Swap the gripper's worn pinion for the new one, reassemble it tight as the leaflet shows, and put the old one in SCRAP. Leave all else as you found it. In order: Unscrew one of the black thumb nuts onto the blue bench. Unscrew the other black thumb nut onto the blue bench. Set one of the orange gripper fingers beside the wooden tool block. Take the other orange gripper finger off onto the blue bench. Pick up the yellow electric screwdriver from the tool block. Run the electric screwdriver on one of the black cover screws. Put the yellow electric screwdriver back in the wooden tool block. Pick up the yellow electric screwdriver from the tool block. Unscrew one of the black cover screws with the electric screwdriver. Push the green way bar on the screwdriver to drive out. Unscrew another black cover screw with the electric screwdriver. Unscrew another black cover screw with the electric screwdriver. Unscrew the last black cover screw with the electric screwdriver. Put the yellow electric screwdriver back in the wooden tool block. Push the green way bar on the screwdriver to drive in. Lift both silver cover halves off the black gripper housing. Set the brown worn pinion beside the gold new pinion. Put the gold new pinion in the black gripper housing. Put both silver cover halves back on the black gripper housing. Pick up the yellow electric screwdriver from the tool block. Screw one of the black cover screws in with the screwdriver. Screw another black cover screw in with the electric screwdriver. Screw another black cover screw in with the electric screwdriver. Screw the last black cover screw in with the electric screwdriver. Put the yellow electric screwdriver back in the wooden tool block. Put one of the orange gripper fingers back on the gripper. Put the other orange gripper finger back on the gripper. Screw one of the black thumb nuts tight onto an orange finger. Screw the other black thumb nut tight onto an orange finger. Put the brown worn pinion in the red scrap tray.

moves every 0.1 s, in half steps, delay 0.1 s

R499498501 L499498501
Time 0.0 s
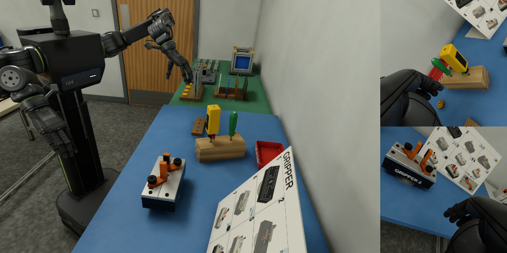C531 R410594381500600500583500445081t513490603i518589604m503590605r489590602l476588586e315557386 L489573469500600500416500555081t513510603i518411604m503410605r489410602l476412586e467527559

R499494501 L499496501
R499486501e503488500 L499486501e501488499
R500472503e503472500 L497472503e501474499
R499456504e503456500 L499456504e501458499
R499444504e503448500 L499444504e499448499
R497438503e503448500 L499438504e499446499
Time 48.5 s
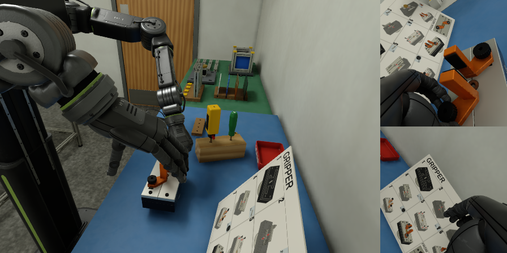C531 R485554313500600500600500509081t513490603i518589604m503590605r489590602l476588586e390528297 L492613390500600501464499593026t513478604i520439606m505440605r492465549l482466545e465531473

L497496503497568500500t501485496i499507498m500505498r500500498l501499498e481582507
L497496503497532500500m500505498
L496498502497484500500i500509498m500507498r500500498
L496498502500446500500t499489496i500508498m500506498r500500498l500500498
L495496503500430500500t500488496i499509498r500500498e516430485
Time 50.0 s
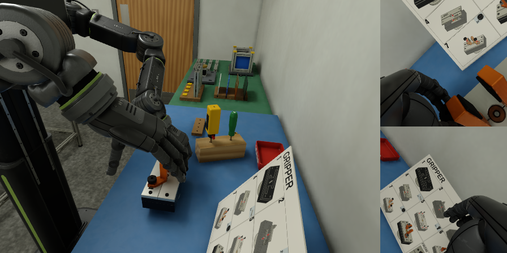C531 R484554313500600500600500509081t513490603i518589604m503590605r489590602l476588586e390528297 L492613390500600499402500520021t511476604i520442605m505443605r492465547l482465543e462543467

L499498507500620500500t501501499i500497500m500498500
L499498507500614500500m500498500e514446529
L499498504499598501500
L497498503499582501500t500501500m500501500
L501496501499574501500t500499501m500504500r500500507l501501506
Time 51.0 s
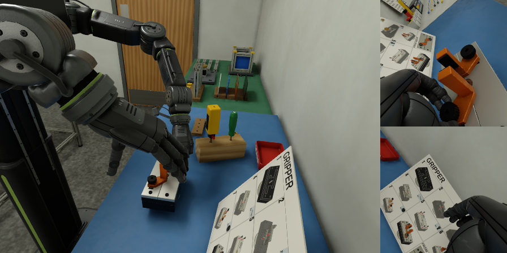C531 R485554313500600500600500509081t513490603i518589604m503590605r489590602l476588586e390528297 L493613390501600501492499600022t513476604i520441605m505442605r492466554l482467548e464537474

L496498502499458499500t500487496i499508498m500507498r499500498l501499498
L496496502500434500500r499500498
L495498503500430500500r500500498l500499498
L495498503499432501500
L496498502497432500500t503487496r500499498l500500498
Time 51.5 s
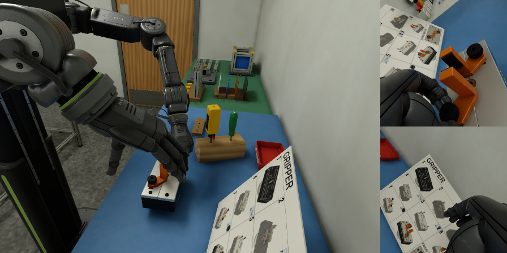C531 R484554313500600500600500509081t513490603i518589604m503590605r489590602l476588586e390528297 L493613390500600501464499593020t511475604i520442605m505443605r492466550l482466545e466529472

L497496500497426500500
L499496501499406499500e490554494
L499496501499386499500
L499496499499374499500r500499499l500499500e485546441
L499496499500390497500t501490497i499505499m500505498
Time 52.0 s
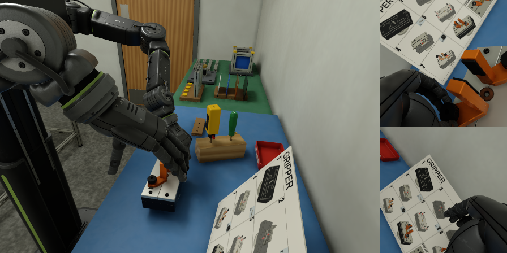C531 R485554314500600500600500509081t513490603i518589604m503590605r489590602l476588586e390528297 L493613390499600500419499558020t512475604i520442605m505443605r492465548l482466543e464537473

L497498500501464499500t500497500i500501500m500501500r500501500l501500500
L497498503501548499500t501500500i500499500m500499500r500501501l500501500
L499498507500604500500t501501500i500498500m500498500e513466554
L498498509500620500500i500497500m500498500
L499498507500608500500
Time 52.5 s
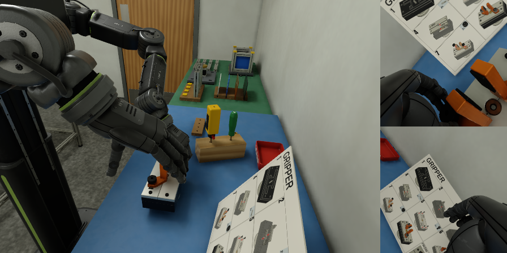C531 R485554313500600500600500509081t513490603i518589604m503590605r489590602l476588586e390528297 L492613390500600500412500547024t513478604i520441605m505442605r492466548l482466543e464539471

L497498503499590501500t500501500m500499500e510442495
L499496501499576501500e507452483
L501496501499568499500t500499500m500501500r500501507l501501507e502486491
L503494500499566499500t501494499i500503500m500504499r500501506l501501506
L501496501497568500500t501489497i499505499m500506498r500500502l500500503e485574516
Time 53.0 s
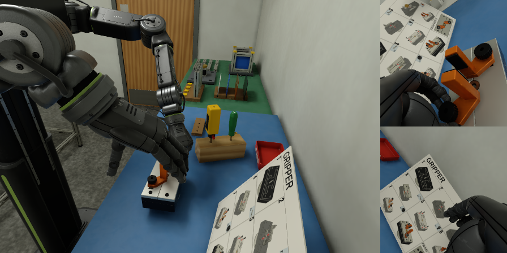C531 R485554313500600500600500509081t513490603i518589604m503590605r489590602l476588586e390528297 L492613390500600501463499593026t512478604i520438605m505440605r492466550l482467545e466529472

L497498503497572500500t501486496i499507499m500507498r500500498l500500498
L496498504497542500500
L497498503499494499500r500500498l501499498
L496498502500452500500i500507498m500506498r500500498l501499498e510466501
L496498502500432500500r500500498
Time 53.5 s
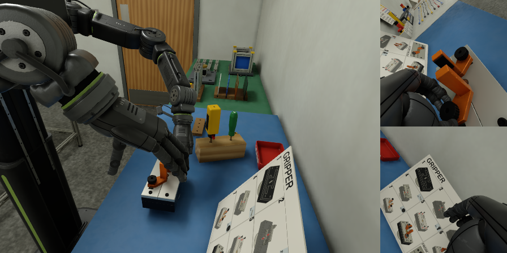C531 R485554313500600500600500509081t513490603i518589604m503590605r489590602l476588586e390528297 L493613390500600500497500600021t513474604i520440605m505443605r492467552l482467546e464539474

L495498503499428501500t502487497m500507498r500500498l500500498e510448485
L495498503499428501500
L496498502497428500500
L496498502499416499500t503487496r500499499l500499499
L499498501499396499500e488554484
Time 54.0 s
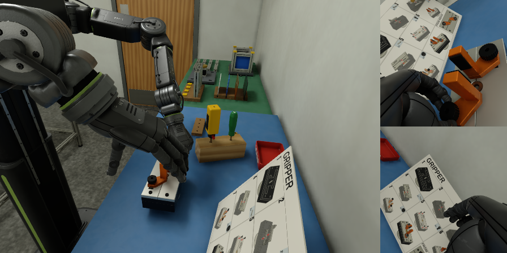C531 R485554313500600500600500509081t513490603i518589604m503590605r489590602l476588586e390528297 L492613390499600501447499585020t511474604i521441605m506443605r492467549l482467544e465532474

L499496501499380499500
L499496499499370499500r499499499l500499499e483546432
L499496499500392497500
L497496500500434497500
L499498501501472499500
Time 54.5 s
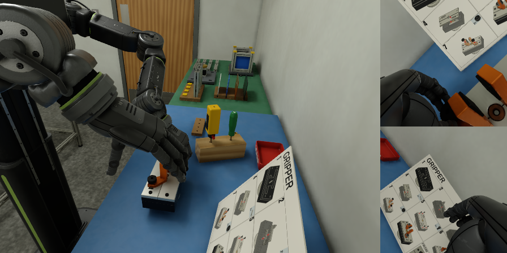C531 R484554313500600500600500509081t513490603i518589604m503590605r489590602l476588586e390528297 L492613390499600499402500518020t511475604i520442605m506443605r491465548l482465543e462543466

hold
Lt505486495r500499499
hold
L500498503500524500500t502493498i499503500m500503499
L500498503500566500500t499500500i500501500m500499500r500501501e511480542
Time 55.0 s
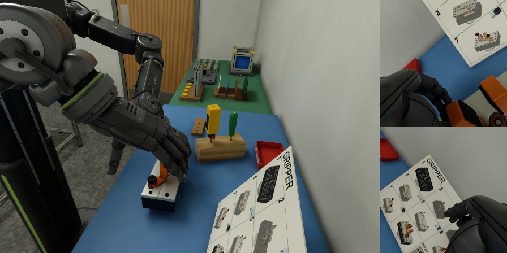C531 R485554314500600500600500509081t513490603i518589604m503590605r489590602l476588586e390528297 L492613390500600500400500506020t512475604i520442605m506444605r491464547l482465542e461544464

L499498504500604500500t499501500i500499500
L498498506501624501500t499501500i500498500m500498500e516454560
L498500506500620500500t499501500i500497500m500498500
L499498504499602501500
L499496504499586501500e511444488
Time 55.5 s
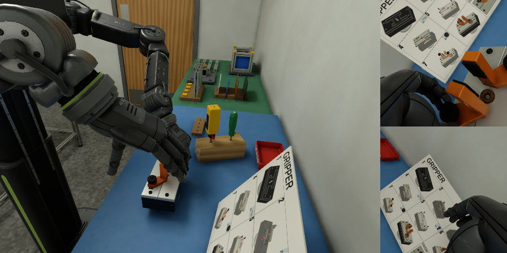C531 R485554314500600500600500509081t513490603i518589604m503590605r489590602l476588586e390528297 L492613390500600501427499568025t511478604i520439605m505441605r492465548l482465542e464537474

L500496503499576501500t501499500i500501500m500502500r500501508l500502507
L503494503499570499500i500504500m500501500l500502508e501496493
L504494501497568497500
L500496503497570500500t501499500i500504500
L498496506496558502500t501497499i499500500m500502499
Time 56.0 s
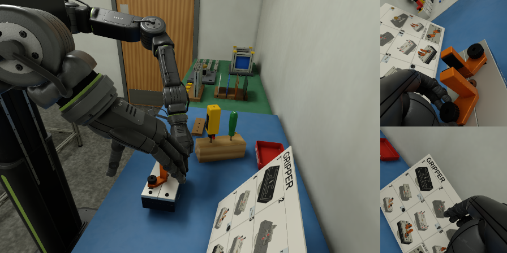C531 R485554313500600500600500509081t513490603i518589604m503590605r489590602l476588586e390528297 L493613390501600501478499597024t512477604i520441605m505441605r492466555l482467550e465532473

L496498504499514501500t501492498i499503499m500505498r500500498l501500498
L496498502500468500500t501487497i499506499m500507498
L496498502501440499500t501487496i499508498r500500497
L495498503499432499500l500500498
L495498503497432500500t502487496m499506498r500500498
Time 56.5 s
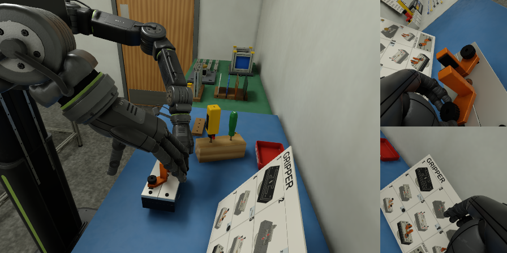C531 R485554313500600500600500509081t513490603i518589604m503590605r489590602l476588586e390528297 L493613390500600501482499598021t512475604i520441605m505443605r492466553l482467548e465534474

L495498503499432501500r500500498l500500498
L496498502497430500500m500507498r500500498l501499498
L497498500499412499500e490554499
L497498500499392499500r500500498l500500498
L499496499499376499500e484554451
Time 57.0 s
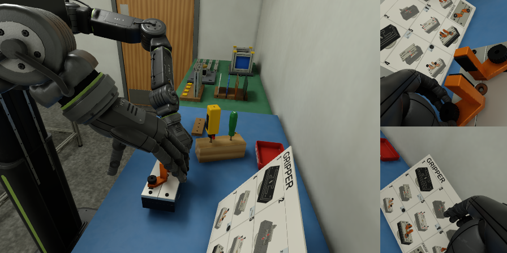C531 R485554314500600500600500509081t513490603i518589604m503590605r489590602l476588586e390528297 L492613390499600500434499575020t511475604i520441605m505443605r492466550l483466545e465534474

L499498499499376499500t503489497i499506499m500505498l500500499
L499498501500438497500t501495499i500503499m500502499e492518461
L497498503501524499500t500500499i500499500m500499500r500500501l500500501
L500498506501592499500t500501500i500498500m500499500e513466546
L499500507501620501500t500501500i500498500m500498500
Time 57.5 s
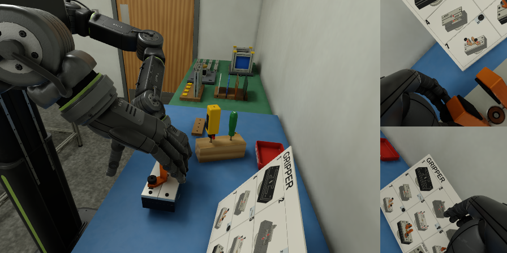C531 R485554313500600500600500509081t513490603i518589604m503590605r489590602l476588586e390528297 L492613390500600500404500526022t511477604i520441605m505443605r492467549l482466544e463540467

L499498507500612500500
L499498504499594501500e510448504
L497496503499578501500
L500496503499570501500t502499500i500499500m500502500r500500506l500501505e504472490
L501494501499568499500t502497500i499501500m500501500r500500505e496522507
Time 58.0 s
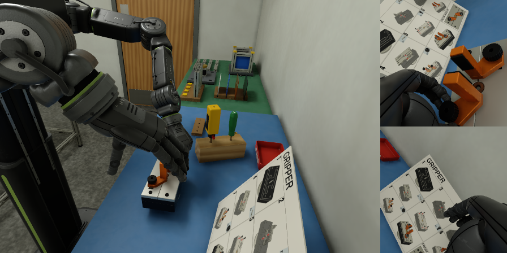C531 R485554313500600500600500509081t513490603i518589604m503590605r489590602l476588586e390528297 L492613390500600501450499587026t511478604i520439605m505441605r492467550l482466545e465530473

L501496501499568499500t502492499i499504500m500504499r500499502l500500502
L499496504497572500500t501487496i499506499m500506498r500500498l501500498e481586515
L496498504497554500500t501487496i500506499
L497498503497508500500i500507498m500507498r500500498l501499498
L496498502500464500500t500489497r500500498l501500498
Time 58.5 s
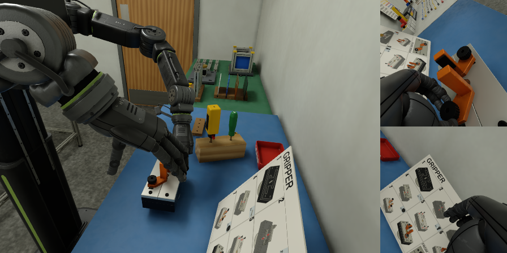C531 R485554314500600500600500509081t513490603i518589604m503590605r489590602l476588586e390528297 L493613390500600500498500600020t513474604i520440605m505442605r492467553l482467548e463540475

L496498502500436500500i499507499r500500498l500500498
L495498503500428500500r500500498l500500498e513438482
L495498503497428500500t502488496r500500498l500500498
L496498502497428500500
L496498502497422500500
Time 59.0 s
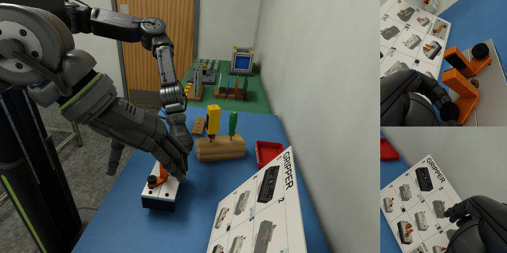C531 R484554313500600500600500509081t513490603i518589604m503590605r489590602l476588586e390528297 L493613390500600501460499591020t512474604i520441605m506443605r492467550l482467545e465531474

L497498500499404499500r500499499l500499499e489548488
L497498500499384499500
L499496499499372499500e484546437
L499496499499394499500t502492498i499504499m500504499
L499498501501472499500t501498500i500501500m500501500
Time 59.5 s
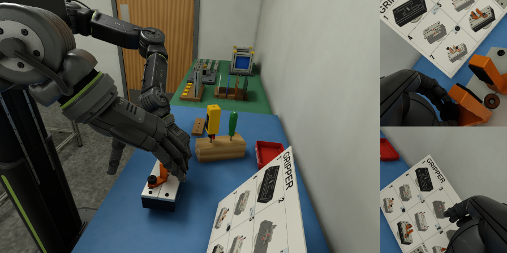C531 R485554314500600500600500509081t513490603i518589604m503590605r489590602l476588586e390528297 L492612390499600499408500540020t512475604i520441605m506443605r492466548l482466543e463540470

L499498504501554499500t501500500i500499500m500499500e507484528
L499500507501608499500t501500500i500498500m500498500
L499500507500622500500t500500499i500498500
L498498506500608500500e513448522
L499496504499588501500
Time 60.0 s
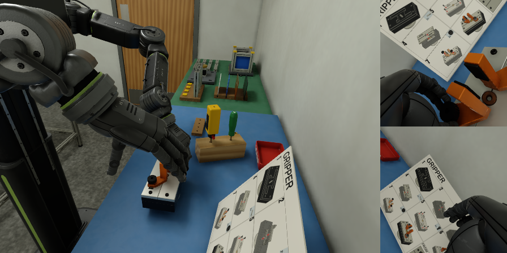C531 R485554314500600500600500509081t513490603i518589604m503590605r489590602l476588586e390528297 L492613390500600501423500564024t512477604i520439605m506441605r492466548l482466543e464538474

L499496501499576501500
L501496501499570501500t500502501r499500507l500501507e503482484
L501494501499568499500t501496500i500503500m500504499r499500506l500501506e493534507
L499494501499568499500t501490498i500506499m499506498r500500502l500500503e485580516
L499496504497568500500t502487497i499507499m499507498r500500498l500500498
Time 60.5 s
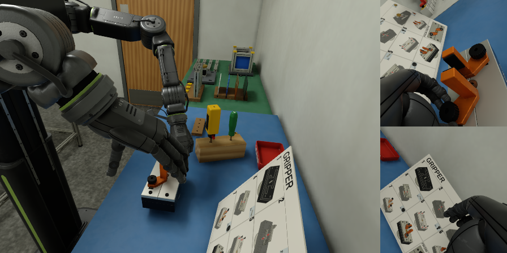C531 R485554313500600500600500509081t513490603i518589604m503590605r489590602l476588586e390528297 L493613390500600501474499596025t512477604i520439605m506441605r491466553l482467548e465531473

L498498506497532500500
L497498503497484500500t500488496i499508498m500507498r500500498l501499498
L496498502500444500500r500500498l501499498
L496498502500428500500r500500498
L495498503500426500500r500500498l500500498e509456487
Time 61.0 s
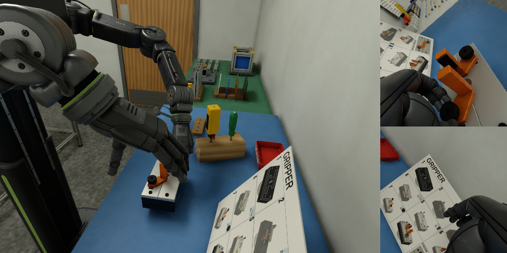C531 R485554313500600500600500509081t513490603i518589604m503590605r489590602l476588586e390528297 L493613390500600501479499598020t512475604i520441605m505443605r492466550l482466545e465534475

L495498503497426500500
L496498502497420500500
L497498500499404499500r500499499l500499499e490548491
L497498500499386499500
L499496499499374499500e484550443
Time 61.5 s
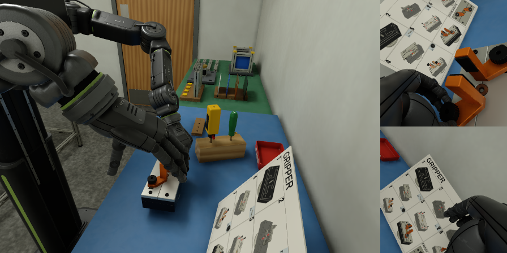C531 R485554314500600500600500509081t513490603i518589604m503590605r489590602l476588586e390528297 L492613390499600500426499567020t511475603i520441605m505443605r492466548l482465543e464538474

L499496499499376499500
L497496500500412497500i499506499r500499499
L497498503501454499500
L499498504501484499500
Lt504486497
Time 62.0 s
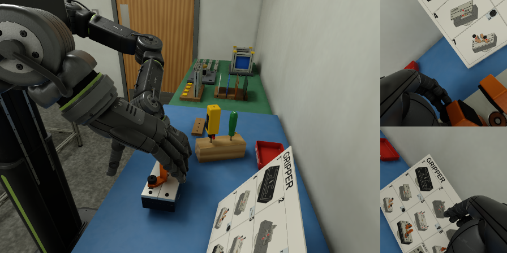C531 R485554313500600500600500509081t513490603i518589604m503590605r489590602l476588586e390528297 L492612390500600499400500508020t511476604i520442605m505444605r492465547l482465543e461544465

hold
L499498504500506500500t502490497i499504499m500505498
L500498503500544500500t500497499i500502500m500501500e509484526
L500498503500586500500t499501500i500499500m500499500
L499498504500616500500t499501500m500498500e516460563
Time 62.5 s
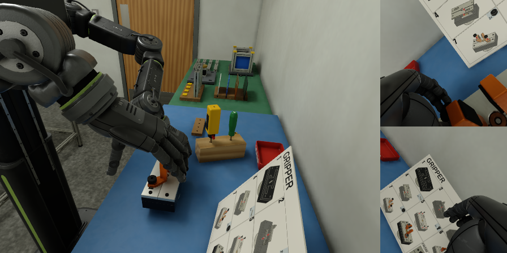C531 R485554313500600500600500509081t513490603i518589604m503590605r489590602l476588586e390528297 L492612390500600500401500513021t512476604i520442605m505444605r492464547l482465543e462544466

L498500506500626500500i500498500
L498498506500612500500t499500499i500499500
L497498503499594501500e511444502
L497496503499582501500
L500496503497576500500t502501501r500502508l500502507
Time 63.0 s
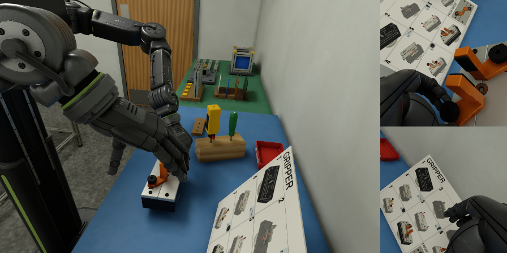C531 R485554313500600500600500509081t513490603i518589604m503590605r489590602l476588586e390528297 L492613390499600501448499586025t511477603i520439605m505441605r492464547l482465543e465532474

L503494503497572497500t502496500i500503499m501502499l500502506e496524502
L500494500496570499500t502491499i500506499m500505499r500500504l500501503e487572512
L497496503497568500500t502487496i499507498m500507498r500500498l501500498
L496498504499530501500i499506499e488548505
L497498503500482500500t500488497i499508499r500500498
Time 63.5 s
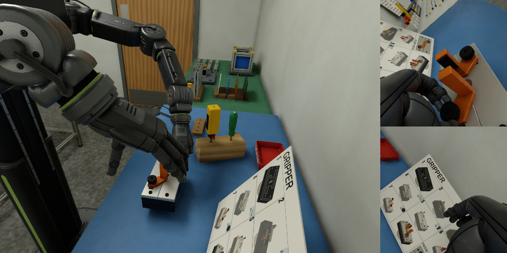C531 R485554313500600500600500509081t513490603i518589604m503590605r489590602l476588586e390528297 L493612390500600500494500600021t513475604i520441605m505443605r492466553l482467548e464538475

L496498502500444500500t499489497m500506498r500500498l500500498
L495496503499430499500r500500498e515432489
L495496503499426499500r500500498l500500498
L495496503499424501500
L496496502499420501500
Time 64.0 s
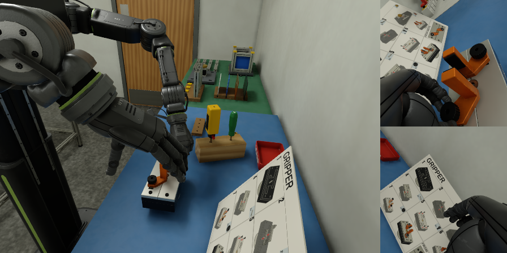C531 R484554313500600500600500509081t513490603i518589604m503590605r489590602l476588586e390528297 L493612390501600501464500593020t511475604i520442605m505443605r492466549l482467545e465532474

L497496500499404499500t503488496i499506498r499499499l500499499e490546491
L497494500499386499500
L499494499499374499500e485546441
L499494499499376499500
L497494500500412497500t503487497r500499499l500499499
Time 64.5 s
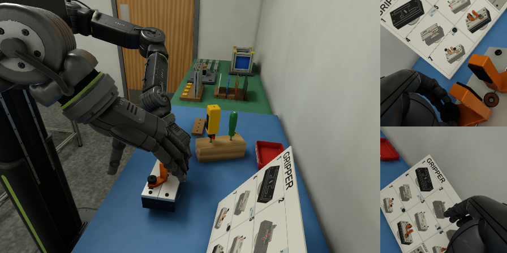C531 R485554314500600500600500509081t513490603i518589604m503590605r489590602l476588586e390528297 L492612390499600500410499543020t511476604i520442605m505444604r491466548l482466543e463540471

hold
L499494501501484499500
hold
hold
L500498503500544500500t503490497i500504499m500504499r500499500
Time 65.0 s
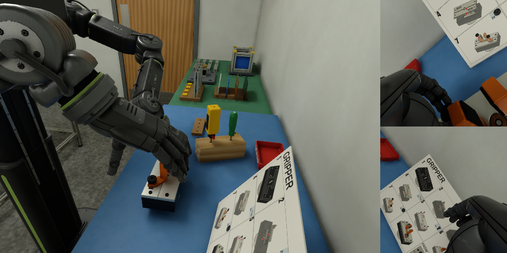C531 R485554314500600500600500509081t513490603i518589604m503590605r489590602l476588586e390528297 L492612390500600499400500506020t511476604i520442605m505444604r491465547l482465542e461544464

L500500503500588500500t501496499i500501500m500501500r500499500e514474553
L499500504500620500500t499500500i500499500m500499500r500501500
L498500506501626501500t499501500i500499500m500498500r500501500e516450551
L498500506500612500500t499502500i500498500m500498500
L499498504499596501500m500498500
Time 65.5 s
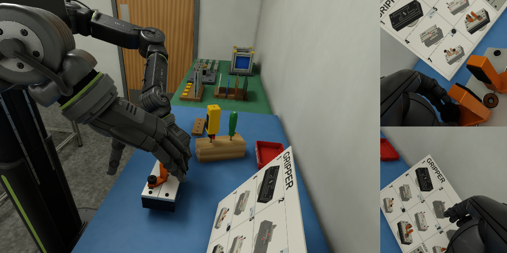C531 R485554314500600500600500509081t513490603i518589604m503590605r489590602l476588586e390528297 L492613390500600501421499561023t512477604i520440605m505443605r492465547l482465542e464538473

L499496504499582501500
L501494501497574500500t501498500r500501508l501502508
L503494503499570499500t502493499i500503500m501503500r500501507l501502507
L501494501497570500500t502488497i500505499m500505499r500500503l500501504e486568509
L497496503497568500500t502486496i499507499m500507498r500500498l500500498
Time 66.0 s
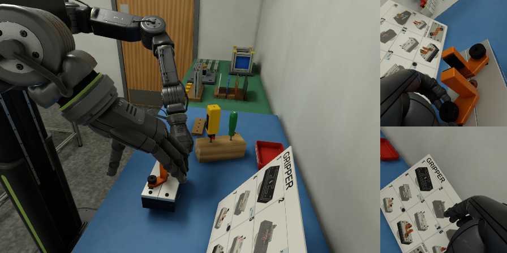C531 R485554313500600500600500509081t513490603i518589604m503590605r489590602l476588586e390528297 L493613390500600501474499596024t512476604i520439605m505441605r492466553l482467548e465531473

L496498504497532500500
L496498504499484499500i499508498m500506498r500500498
L496496502500446500500t500489496r500500498l501499498
L495496503500432500500r500500498
L495496503499428501500i499507499r500500498l500499498
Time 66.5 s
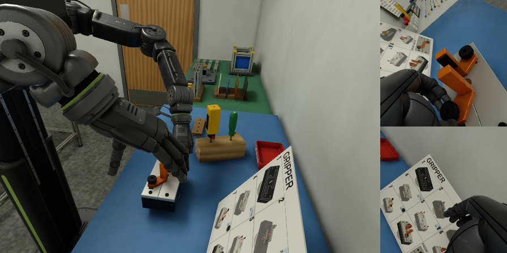C531 R485554313500600500600500509081t513490603i518589604m503590605r489590602l476588586e390528297 L493613390500600501485499599020t512474604i520440605m505443605r492466551l482467546e464536475

L495496503499428501500
L496496502497426500500
L497496500499412499500t503488497r500499499l500499499
L497494500499394499500e489550477
L499494499499378499500
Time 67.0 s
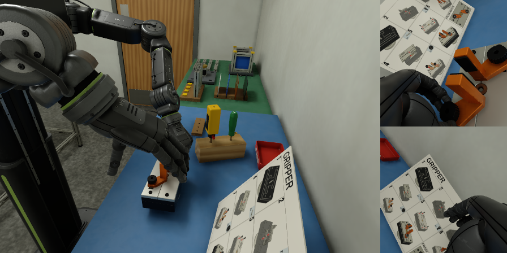C531 R485554313500600500600500509081t513490603i518589604m503590605r489590602l476588586e390528297 L492612390499600500435499576020t511474603i520441605m505443605r492466548l482466544e465535475

L499492499500372497500e483542429
L499494499500398497500t503487496r500499499e485530433
hold
L497494503501478499500
hold
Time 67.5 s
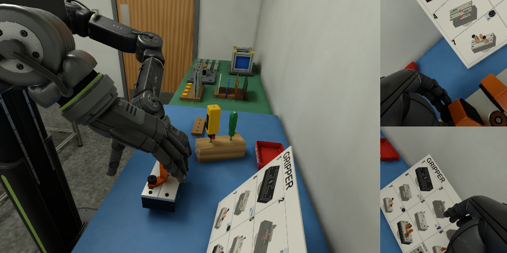C531 R485554313500600500600500509081t513490603i518589604m503590605r489590602l476588586e390528297 L492612390500600499400500507020t510475604i519442605m505444605r492464547l482465543e462543464

Lt505486496i500505499
Lt504487497i500504499m500504499
L499496501500530500500t501494499i500502500m500502500
L499500501500574500500t499500500i499500500m500499500
L500502503500610500500t499501500i499499500e515468561
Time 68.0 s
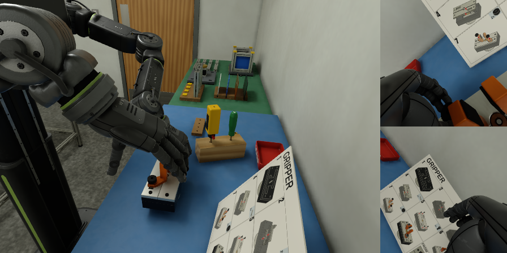C531 R485554313500600500600500509081t513490603i518589604m503590605r489590602l476588586e390528297 L492612390500600500401500510021t511476604i520441605m505444605r492464547l482465543e462542464

L498502506500626500500t499501500i500498500m500498500
L499500507499616501500t500501500m500498500
L499498504499598501500e511446512
L499498504499580501500
L500496503499572501500t502499500i500504500m500502500r500502508l500502507e506464481
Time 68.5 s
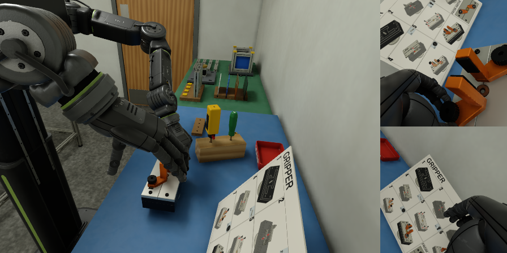C531 R485554314500600500600500509081t513490603i518589604m503590605r489590602l476588586e390528297 L492613390500600501440499580025t511478605i520439606m505441605r492464547l482465543e465534474

L503496503499570499500i500506500m500504500
L501494501499570499500t501497499i500502499m501500500e489558512
L497496503497570500500t501493498i500503499m500501499r500500501l500500501
L495498506497552500500t501487496i499505498m500503498r500500498l501500498e483574507
L496498504497508500500t501486496i499507498m500505498e493526505
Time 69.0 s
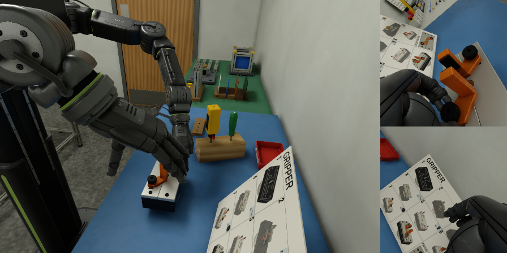C531 R485554313500600500600500509081t513490603i518589604m503590605r489590602l476588586e390528297 L493612390500600501489499599022t513476604i520440605m505442605r492466555l482467550e464536474

L497498503500462500500t500490497r500500498
L496496502500434500500t501489497i499508498r500500498l500500498e515436492
L495496503500426500500m500505499r500500498
L493496502497426500500r500500498l500500498
L496496502497424500500r500500498l500499498
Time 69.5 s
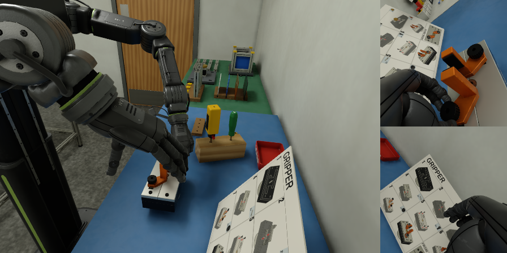C531 R484554313500600500600500509081t513490603i518589604m503590605r489590602l476588586e390528297 L493612390500600501469499595020t512474604i520441605m505443604r492466551l482467547e465532474

L496496502497412500500e493540499
L499494501499394499500t503488497i499507499r500500498l500499498
L499494499499378499500e486548455
L499494499500370497500
L499494499500392497500r499499499l500499499
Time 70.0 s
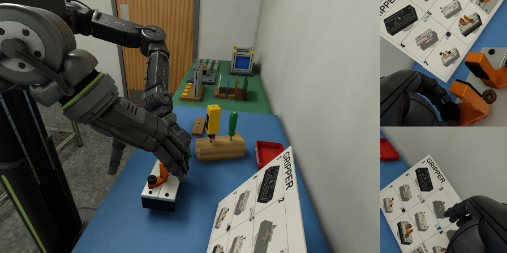C531 R485554314500600500600500509081t513490603i518589604m503590605r489590602l476588586e390528297 L492612390499600500415499552020t512475604i520441605m505443605r492466549l482466544e464539473

L497494500500434497500
Lt504486496
hold
Lt505486496r500499499
hold
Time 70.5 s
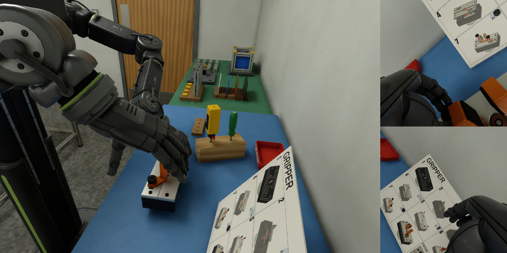C531 R485554313500600500600500509081t513490603i518589604m503590605r489590602l476588586e390528297 L492612390501600499400501506020t511475604i520442605m505444605r491466548l482465543e461544464

L500498503501522501500t502493498i500503499m500502499
L500500503501564501500t499500500i500501500m500499500r500501501e512476538
L499502504501604501500t499501500i500499500
L498502506501624501500t499501500i500498500m500498500e516454560
L498500506499620501500t500501500i500497500m500497500
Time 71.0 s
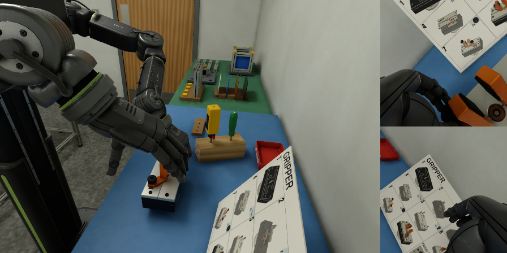C531 R485554313500600500600500509081t513490603i518589604m503590605r489590602l476588586e390528297 L492612390500600501411500545023t511478605i520441605m505443605r492466548l482465543e464539472

L498498506499604501500
L499496504499588501500t500501500
L500496503499578501500t501499500i500503500m500502500r500500508l501502507
L503496503497572500500i500505500m500499500
L504494501496570499500t502496499i500501500m500501500r500500506
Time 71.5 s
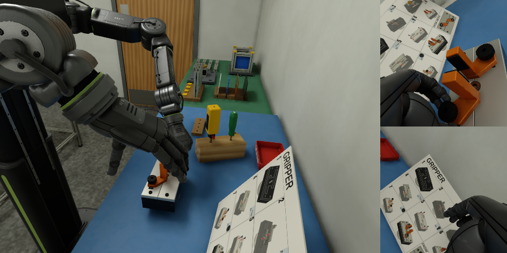C531 R485554313500600500600500509081t513490603i518589604m503590605r489590602l476588586e390528297 L492613390500600502459498591027t511478605i520438605m505440605r492466550l482466545e465531473

L500496503497570500500t501492498i500502499m500502499r500499500l500500501e482582511
L496496504497552500500t501487496i499504498m500505498r500500497l500500498
L496498504497508500500t501486496i499506498m500506498
L497498503500464500500t501488497i499508499r500500498
L496496502501436499500r500500498l501500498
